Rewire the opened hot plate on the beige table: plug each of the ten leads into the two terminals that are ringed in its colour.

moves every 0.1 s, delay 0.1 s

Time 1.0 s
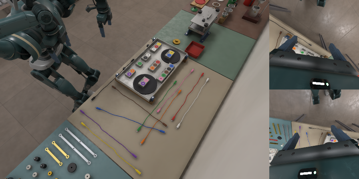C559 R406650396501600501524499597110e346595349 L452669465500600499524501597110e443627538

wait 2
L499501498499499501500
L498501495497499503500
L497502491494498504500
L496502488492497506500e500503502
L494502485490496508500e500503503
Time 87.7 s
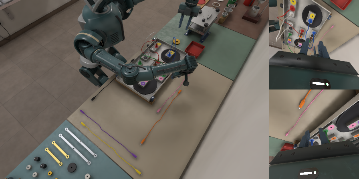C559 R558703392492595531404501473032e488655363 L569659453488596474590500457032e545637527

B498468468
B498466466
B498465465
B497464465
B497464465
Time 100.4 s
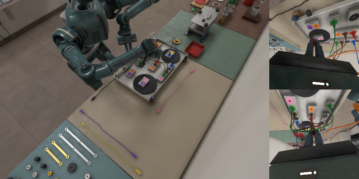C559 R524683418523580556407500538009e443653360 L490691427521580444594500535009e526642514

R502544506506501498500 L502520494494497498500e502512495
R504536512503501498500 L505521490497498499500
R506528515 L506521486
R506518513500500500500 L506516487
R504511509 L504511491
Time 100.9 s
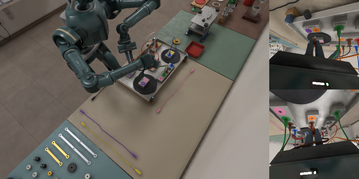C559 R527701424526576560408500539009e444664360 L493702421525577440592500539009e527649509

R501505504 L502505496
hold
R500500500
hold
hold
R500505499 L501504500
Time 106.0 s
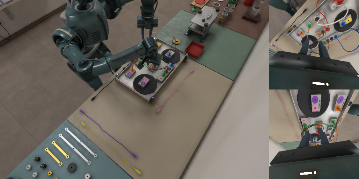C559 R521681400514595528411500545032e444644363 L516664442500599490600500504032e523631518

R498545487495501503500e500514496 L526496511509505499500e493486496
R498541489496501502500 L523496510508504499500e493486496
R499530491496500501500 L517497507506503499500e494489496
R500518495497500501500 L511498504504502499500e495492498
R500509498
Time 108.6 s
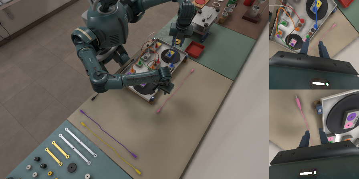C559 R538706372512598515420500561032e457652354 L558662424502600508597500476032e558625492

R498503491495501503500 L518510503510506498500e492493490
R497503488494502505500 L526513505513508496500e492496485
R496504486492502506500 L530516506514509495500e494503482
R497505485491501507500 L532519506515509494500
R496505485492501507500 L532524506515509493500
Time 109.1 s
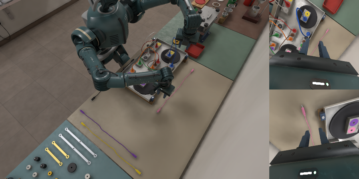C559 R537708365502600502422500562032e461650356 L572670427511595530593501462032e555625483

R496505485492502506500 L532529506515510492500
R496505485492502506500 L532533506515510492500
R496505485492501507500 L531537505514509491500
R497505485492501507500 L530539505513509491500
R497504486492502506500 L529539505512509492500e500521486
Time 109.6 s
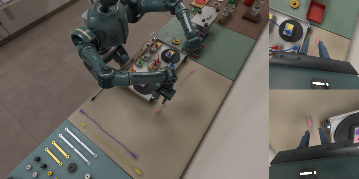C559 R534710357489599488424500565032e466649359 L589689430532580551585501447032e555636474

R497504489493501505500 L525542504510508493500e499521487
R497503491495501504500 L519545503508507493500
R498503493496501504500 L515546502506505494500
R499502494497501503500 L512543502505504496500
R499501496498500502500 L508532501503503497500
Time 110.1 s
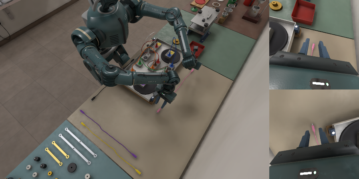C559 R533712352481596479425500566032e469650361 L600713432546567558578501437032e555651468

R499501497 L505520500
R499500499499500500500 L503509500500501499500
R500500500
hold
hold
hold
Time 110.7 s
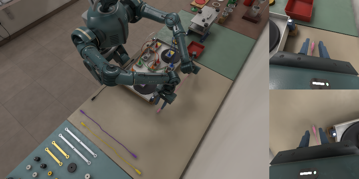C559 R533712351480595477425500566032e470650361 L601718433549565558577500436032e555654467

L500507500501500500488
L501515499501501501500
L501520499
L500521500500501500500
L500516500
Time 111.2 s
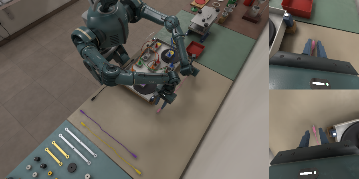C559 R533712351480595477425500566032e470650361 L601726433549565559576501435020e554660465

L500511499
hold
L500502500
hold
L500502500500500500480
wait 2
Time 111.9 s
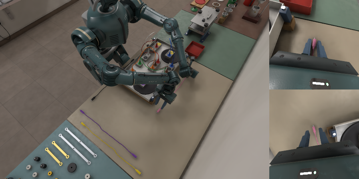C559 R533712351480595477425501566032e470650361 L601729433549564559576501435016e553662465

hold
hold
hold
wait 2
R500501499498500503500 L501500500496500503500
R501502499495500505500 L501498499493500506500
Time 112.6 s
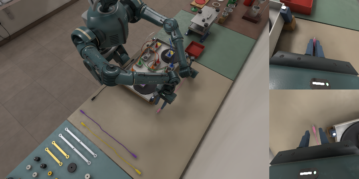C559 R533712351480595477425500566032e470650362 L601729433549564559576501435009e554661466

R501504501490500508500 L500496499490500509500
R500505501487500511500 L499493500488500511500
R500505500486500513500e526504524 L500491500486500512500
R500506500485500513500 L499492499486500512500
R501505501485500512500 L499492499487500512500
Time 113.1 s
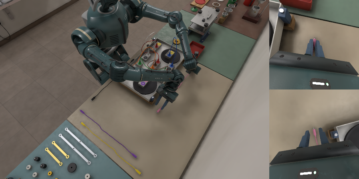C559 R533715351462583458425500567032e482652372 L601725432535584542576501435009e562655478

R501506500486500512500 L499492499487500511500
R500504500490500510500 L500493499489500509500
R500502500493500506500 L499495499493500507500e504496513
R500501500 L499497499496499504500e501495506
hold
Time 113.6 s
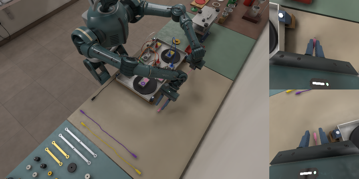C559 R533717351449565443426500567032e490658382 L601722431520595524576501435009e565652486

L501500500500500500500
hold
hold
R501505500500499501488
R502510500
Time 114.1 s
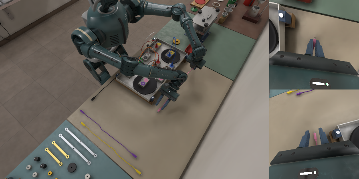C559 R533717351450565443425500567031e490658382 L601722431519595524576501435009e565652486

R502515500500499500500
R502517499
R502517499500499500500
R501514500
R500510501
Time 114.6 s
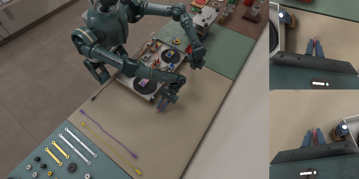C559 R534726351450565442424500565020e491665384 L601722431519595524576501435009e565652486

R500507500
hold
hold
R500503500500500500480 L500501500
hold
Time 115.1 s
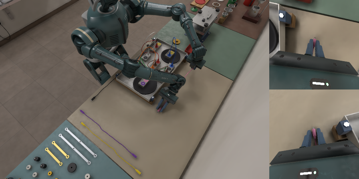C559 R534727351450564442424500565016e491666385 L601722432519595524576501435009e565652486

hold
hold
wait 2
R500499500
R500493500502500499500 L500498500499501500500
R499483501503500497500e494479488 L498491500498503501500
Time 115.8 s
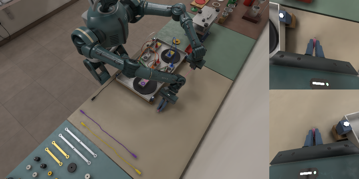C559 R534727351450564442424500565009e491666385 L601722432519595524576501435009e565652486

R495477504505500495500 L496483500497505503500
R488477505509500493500 L493473499495507506500
R481479506513500490500 L489464498493509508500
R477479509514500488500 L485459498492511509500
R477481512515500488500 L483459497492512509500
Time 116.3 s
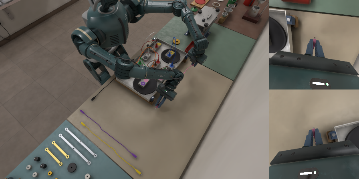C559 R530716353459577451424500565009e481652371 L598710431514598514568501427009e567647494

R478484513515500489500 L482463495493512509500e499486511
R479486514515500489500e459487476 L480469493494511510500e498489506
R481488516515499489500 L478476491494511511500e499495503
R484490519515499488500 L476483490494511511500
R486492521514500489500 L473488487495511511500
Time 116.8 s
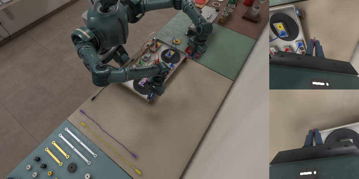C559 R517707362482596477423500563009e454643354 L586690427495600497548500412009e567641499

R488492523514500489500 L470490484496512511500
R491492525515500489500 L469490481496512511500
R493492528515500489500 L467490479496511511500e496501483
R495492530515499489500 L465489477496511511500e494499480
R497492531515499488500 L463489476497512512500
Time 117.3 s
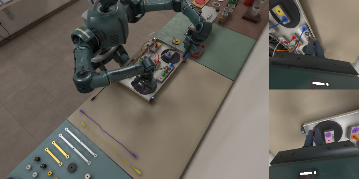C559 R512702376504600504423500563009e438646348 L569684417473596493528500404009e565642491

R498492532515500488500 L462492475498512512500
R499492531515500489500 L464496475498511512500
R500492525514499489500 L471505481499511512500
R500492517515499489500e477510497 L480515487499511512500
R500493509515500489500e475511498 L490523492499511512500
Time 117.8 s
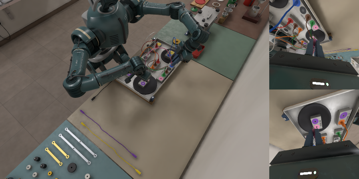C559 R511698392525592531422500562009e427652346 L550683405450587498505501400009e560648476

R501493504514500489500e476512499 L495527497500511511500
R503498504512499491500 L495528500501509509500
R505505507509499493500 L492527501501507507500
R508512510505500496500 L488525502500504504500e501512499
R509516512502500498500 L486522502500502501500e504510505
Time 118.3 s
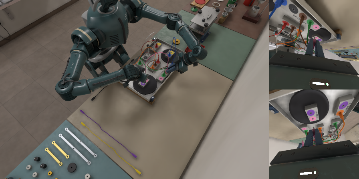C559 R512697395539578549421500562009e419657346 L547696403437577507489500401009e557658470

R507514511 L488516502e504509505
R505510507 L492510501e503505504
R502505503
L499500500
hold
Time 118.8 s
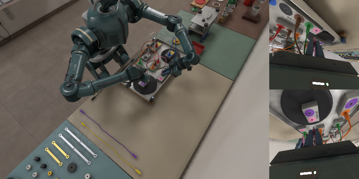C559 R516703399540576551421500562009e423659346 L541704404436576509487500401009e558661472

hold
hold
R499505498 L501505499499500501500
R499510497501500500500 L501510499
R499512498 L501512499
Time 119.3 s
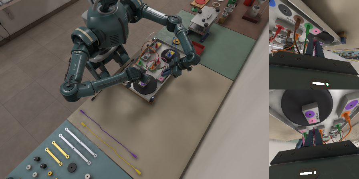C559 R515705399540576551421500562009e423661346 L541706404435576508487499401009e558663472

R500511500 L500511499
R500509501 L499509500
R500508500 L500508500
R500508500 L500508500
R500509500 L500509500
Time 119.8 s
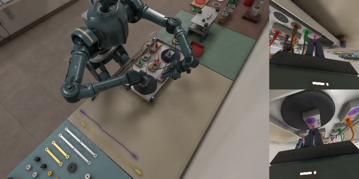C559 R515710399540576551421500562009e423662346 L542710404436576508487499401009e558665471

R500512500 L500512500
R500514500 L500515500
R500512500 L500514499
R499510500
hold
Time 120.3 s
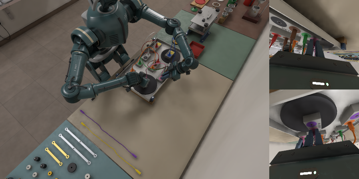C559 R515712399541575551421501562009e423664346 L541713404435575508487499401009e558667471

hold
R500505500500500502500 L500505500
R500501500501500501500 L500501500500500500500
R500500500
R500500500500500500510 L500500500500500500510
R500500500500500500507 L500500500500500500507
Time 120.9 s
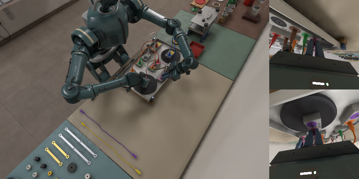C559 R515712399541575552422500562009e422664346 L541713404435575508487499401009e558667471

hold
hold
hold
hold
R500499499 L501500500
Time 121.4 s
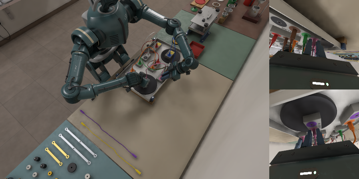C559 R515712399541575552422500562016e422664346 L541713404435575508487499401016e558667471

R498496497 L504496500
R495491494 L508491499e498492497
R491484488 L514483498e496487491
R488478484e483491501 L520478497
R487479485498502502500 L521479495500501498500
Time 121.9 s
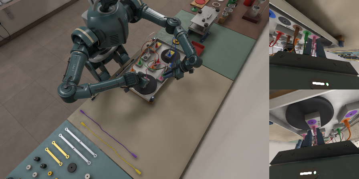C559 R512705394541575552422500562016e416662346 L548706403435575508487499401016e556662468

R488484488496504504500 L518484494499502495500
R489493493493508506500 L515493491499503491500
R491501498491511508516 L513500489498503488516
R492505500491512510500 L511504488498504486500
R493505501491512510500 L511506488497504486500
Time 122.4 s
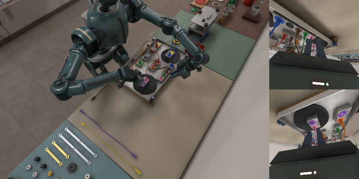C559 R506702391538586535433499574026e414656346 L556703398449586509481499402026e548657459

R493505501491512511500 L510506487497505486500
R493505501492511511500 L509505488497504487500
R495504501494509508500 L507504491497503490500
R497502500496506505500 L505503495498502494500
R498501500e504494501 L502501497499501497500
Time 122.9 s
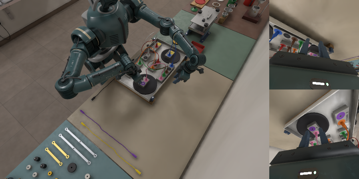C559 R503704391528595517447500585032e421652346 L560705393468595507475499403032e545655456

L500500499
R500500500500500500500 L500500500
hold
R500500500
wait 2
B500499499
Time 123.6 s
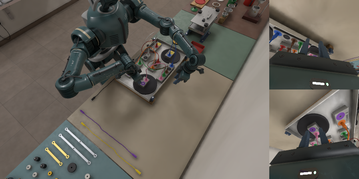C559 R502704391527595517448500585032e422651346 L560705393469595507474499403032e545655456

B500495496
B500490491
B500484486
B500480482
B500476478
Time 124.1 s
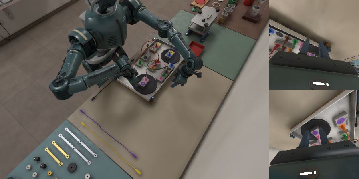C559 R495704384528595515451500587032e412651342 L553705383469595508470499405032e540655447

B500472474
B500469471
B500466469
B500465468
B500465468
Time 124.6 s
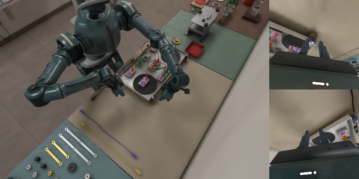C559 R473704365530595512461500592032e386651334 L531705358470595512460499408032e525655423

B500465468
B500465468
B500466469
B500469471
B501472474
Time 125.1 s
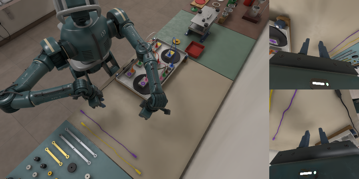C559 R448704348531595509473500596032e358651327 L504705334472595516449499414032e506655400

B501476478
B500480482
B500484485
B500489490
B500495495
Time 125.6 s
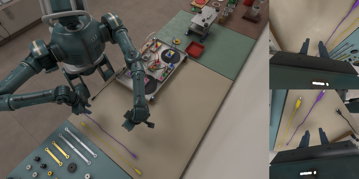C559 R433704341532595507479500598032e342651325 L488705323473595517443499418032e494655388

hold
hold
hold
hold
R499501501499502502500 L501501497499501498500
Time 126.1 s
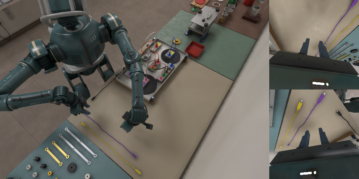C559 R433704341531595507479500598032e341651326 L488705323473595517443499418032e494655388

R497502501499505506500 L502502494497502495500
R495503502499509510500 L503504490494503492500
R494504503498511512500 L504505486492504490500
R493505504498512514500 L505505485492504489500
R493506504500513514500 L504505485491504489500
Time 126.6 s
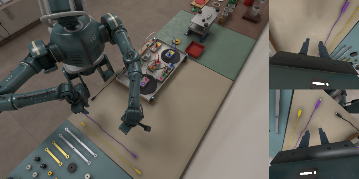C559 R430706342513599500496500600032e350647323 L490707317489599508438499421032e493654387

R493506504501513514500 L504506485491505489500
R493505504501512515500 L505506485491505489500
R493505504501512515500 L505505484490505489500
R493505504502513514500 L505505484490504490500
R493506504503513514500 L504505485490504490500
